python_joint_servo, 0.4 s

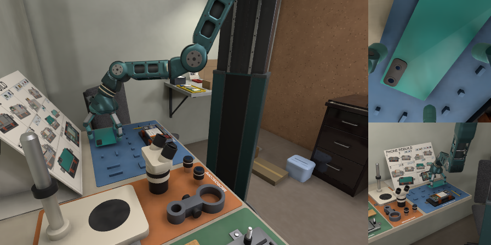R joints 59 16 70 20 -51 147, 337 -371 832, 0 0 -100, -83 56 0, 107, tips 0 -62 153, 54 31 153, -53 31 153. Torso joints 800. Base. Camera 769 213 1160, -80 -46 -38, -50 86 2
arm.servo_j([1.030, 0.278, 1.226, 0.356, -0.886, 2.563])
arm.gripper.move(0.107)
arm.move_thumb(0.000, -0.062, 0.153)
arm.move_index(0.054, 0.031, 0.153)
arm.move_middle(-0.053, 0.031, 0.153)
torso.move(0.800)
base.move(0.000, 0.000, 0.000)

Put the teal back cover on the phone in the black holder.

arm.servo_j([1.034, 0.289, 1.158, 0.377, -0.834, 2.542])
